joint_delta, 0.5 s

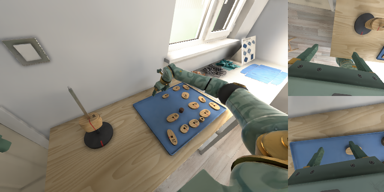R joints 73 56 -62 81 -135 83 -13, 629 -391 64, 33 6 -94, 19 -98 0, 82. L joints 139 59 -101 122 156 -120 103, 414 256 298, 0 0 -100, 0 -100 0, 110. Torso joints 220. Base. Head -28 42. Camera 193 -39 520, 66 -35 -67, -47 -88 0

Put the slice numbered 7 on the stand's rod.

R501500499499499500500500 L500498500500500500501500 B506430501
